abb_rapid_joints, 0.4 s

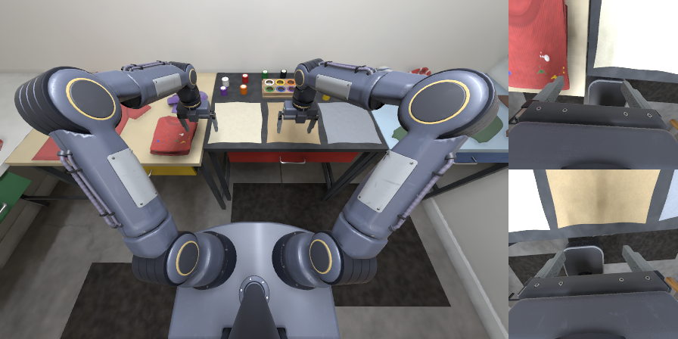R joints -1 34 16 85 -30 71 27, 512 -158 922, 0 0 -100, 0 -100 0, 110. L joints -5 35 -1 80 -21 67 12, 537 219 903, 0 0 -100, 0 -100 0, 110. Torso joints 428. Base. Head 0 60. Camera 39 0 1428, 50 0 -87, 0 -100 0
T_ROB_R: MoveAbsJ [-1.4,33.8,16.0,84.6,-29.9,71.0,27.3], vmax, fine, tool0;
T_ROB_R: g_MoveTo 110.0;
T_ROB_L: MoveAbsJ [-4.9,35.1,-1.3,80.2,-20.9,67.4,12.4], vmax, fine, tool0;
T_ROB_L: g_MoveTo 110.0;
Set_torso [427.8];
Set_base [0.0,0.0,0.0];
Set_head [0.0,60.0];

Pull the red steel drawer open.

T_ROB_R: MoveAbsJ [-1.4,35.3,15.8,82.7,-30.0,71.6,26.8], vmax, fine, tool0;
T_ROB_L: MoveAbsJ [-4.6,36.7,-1.3,78.3,-20.8,68.1,12.0], vmax, fine, tool0;
Set_base [-88.0,3.9,0.1];
